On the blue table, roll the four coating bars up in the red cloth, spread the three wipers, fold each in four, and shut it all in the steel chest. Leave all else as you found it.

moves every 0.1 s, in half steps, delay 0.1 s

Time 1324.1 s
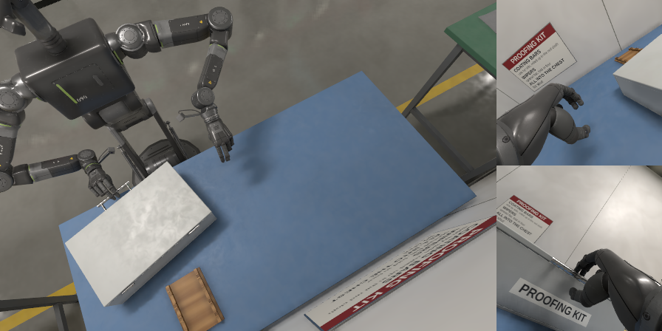C567 R354765332557546432530411464035t515522624i524572625m506572625r490540566l479539559e251735343 L463747365509594466454534582042t515482624i524424625m506425625r490460566l479461560e464697478

R488488514i500501500
R484486515t500495500i500504500m500505500
R481484518t500494500i500506500m500506500
R479482524
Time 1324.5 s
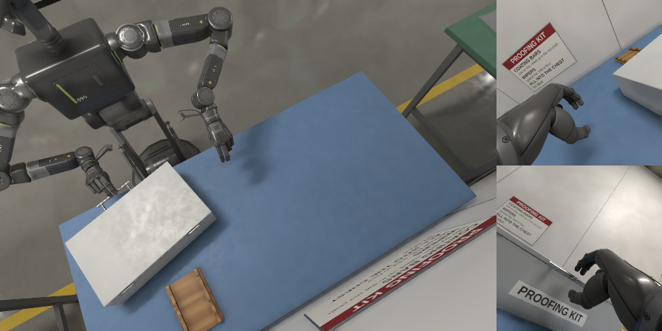C567 R351762335557546432530411464044t515517624i524577625m506577625r490540566l479539559e249735344 L462747365509594466454534582042t515482624i524424625m506425625r490460566l479461560e464697478

R478482526e487492502
R480484520
hold
hold
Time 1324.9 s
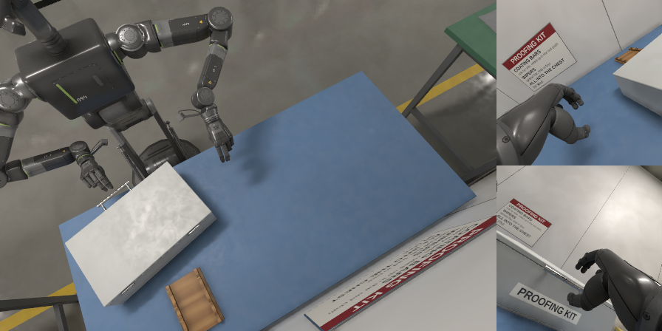C567 R347759340557546432530411464051t515514624i524580625m506580625r490540566l479539559e247733345 L462747365509594466454534582042t515482624i524424625m506425625r490460566l479461560e464697478

hold
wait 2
R501500498
R503504497
R501506496
